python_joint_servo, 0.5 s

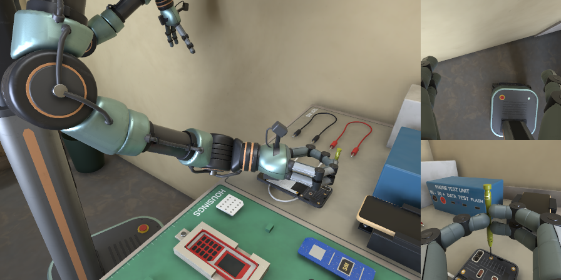R joints -31 18 91 81 51 39, 367 -507 79, 73 -69 -1, -69 -73 2, 0, tips 0 -10 130, 12 6 131, -12 6 131. L joints -4 2 129 1 -103 91, 439 242 161, 37 0 -93, 0 -100 0, 126, tips 0 75 145, 12 -74 147, -12 -74 147. Torso joints 794. Base. Camera -75 -741 398, 47 72 -51, 84 -55 0
right.servo_j([-0.541, 0.318, 1.582, 1.414, 0.889, 0.676])
right.gripper.move(0.000)
right.move_thumb(0.000, -0.010, 0.130)
right.move_index(0.012, 0.006, 0.131)
right.move_middle(-0.012, 0.006, 0.131)
left.servo_j([-0.073, 0.027, 2.257, 0.022, -1.802, 1.587])
left.gripper.move(0.126)
left.move_thumb(0.000, 0.075, 0.145)
left.move_index(0.012, -0.074, 0.147)
left.move_middle(-0.012, -0.074, 0.147)
torso.move(0.794)
base.move(0.000, 0.000, 0.000)

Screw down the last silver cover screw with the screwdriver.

right.servo_j([-0.314, 0.134, 1.495, 1.586, 1.216, 0.387])
right.move_thumb(0.000, 0.007, 0.118)
right.move_index(0.012, -0.011, 0.118)
right.move_middle(-0.012, -0.012, 0.115)
